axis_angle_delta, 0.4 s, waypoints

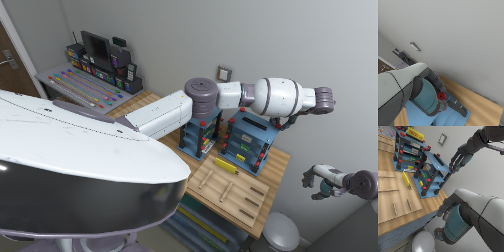R 732 -244 196, 1 0 -100, 67 74 1, 31, tips 22 32 153, 33 84 154, 9 83 154. L 905 12 266, 0 1 -100, -29 -96 -1, 19, tips 22 -37 153, 33 -77 154, 9 -77 154. Base. Camera 68 -180 890, 54 51 -67, 72 -69 5

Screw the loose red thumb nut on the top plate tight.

right position: 0.0 0.0 0.0; rotation: -0.17 -0.10 -0.98 0.8; gripper: 3.1; thumb: 0.0 0.0 0.0; index: 0.0 0.0 0.0; middle: 0.0 0.0 0.0
left position: -0.1 0.1 0.0; rotation: -0.01 0.01 -1.00 45.2; gripper: 0.4; thumb: 0.2 -2.3 -0.7; index: -0.1 1.1 -0.3; middle: 0.0 1.2 -0.4
base: 0.0 0.0 0.0
